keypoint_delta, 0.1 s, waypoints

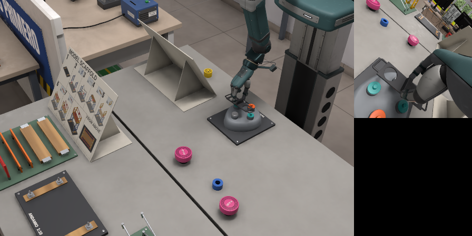R 262 1136 1423, 3 100 -6, -82 -1 -57, 18, tips 15 23 125, 15 67 126, 7 45 63. Base. Camera 1269, 0 66 75, 100 0 0

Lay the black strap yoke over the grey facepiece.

R520514504491499493515499509t501511498i502488497m500500500 B500500500
